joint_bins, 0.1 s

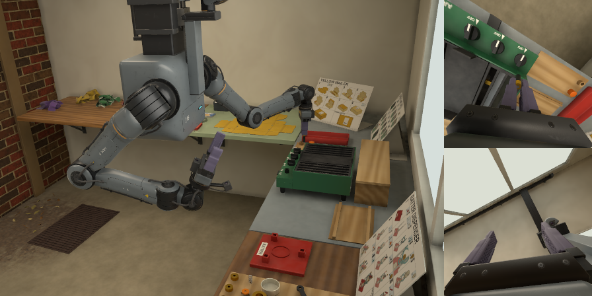R joints -53 -1 -4 136 -12 70 -3, 232 -201 487, 45 2 89, -19 98 7, 94. L joints 27 30 49 62 -14 -102 -28, 404 720 198, -1 0 -100, -24 97 0, 12. Torso joints 642. Base. Camera 568 -1275 932, -27 89 -38, 96 27 -5

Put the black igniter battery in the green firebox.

128 128 128 128 128 128 128 255 128 128 128 128 128 128 128 20 128 105 120 121
